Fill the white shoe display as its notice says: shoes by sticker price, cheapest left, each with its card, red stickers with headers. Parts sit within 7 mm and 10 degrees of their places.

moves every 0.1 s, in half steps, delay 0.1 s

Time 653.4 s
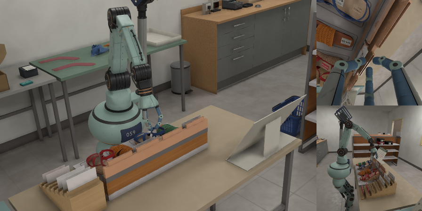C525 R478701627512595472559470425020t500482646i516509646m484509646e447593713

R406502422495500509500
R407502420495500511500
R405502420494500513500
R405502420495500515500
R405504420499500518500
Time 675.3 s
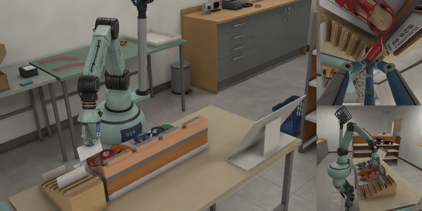C525 R421698595491595469564482425000t500492646i505504646m494504646e436601692

R616474476518504522500
R605486477515504519500
R587498480509502513500
R556508487
R526516495
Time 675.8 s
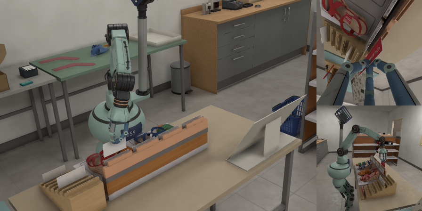C525 R445694590477595480564500423000t500492646i505504646m494504646e446606684

R509512498500500500500
hold
hold
R500500500
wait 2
R499508502499502498500
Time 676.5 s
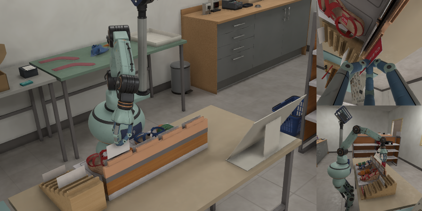C525 R447696590477595481564500423000t500492646i505504646m494504646e448608683

R501514502499502496500
R501520502
R500524500
R500524500
R500520500
